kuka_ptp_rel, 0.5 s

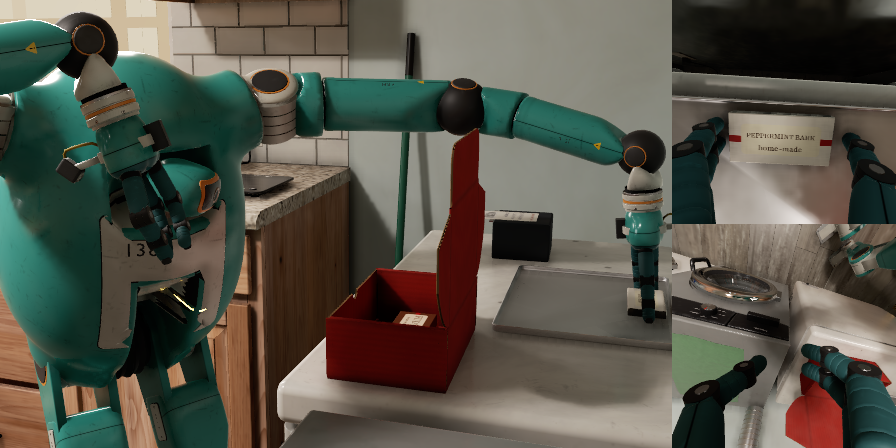R joints 93 71 -54 130 95 -82 -62, 399 -115 205, 24 26 -94, -80 59 -4, 37, tips 0 -28 145, 12 27 146, -12 27 146. L joints 75 78 -79 42 -75 70 -74, 514 649 19, 9 7 -99, 58 -82 -1, 126, tips 0 74 146, 12 -73 147, -12 -73 147. Torso joints 462. Base. Camera 1234 -485 435, -79 57 -23, 59 81 -1

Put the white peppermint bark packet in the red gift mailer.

R: PTP_REL {A1 -0.03, A2 0.00, A3 -0.02, A4 -0.04, A5 -0.01, A6 0.02, A7 -0.05}
R: GRIP(37.4)
L: PTP_REL {A1 0.17, A2 -0.60, A3 0.08, A4 -1.33, A5 0.28, A6 0.76, A7 -0.75}
L: GRIP(119.9)
L: SET_thumb({thumb_x 0.0, thumb_y -4.8, thumb_z -0.1})
L: SET_index({index_x 0.0, index_y 5.4, index_z 0.9})
L: SET_middle({middle_x 0.0, middle_y 5.5, middle_z 0.5})
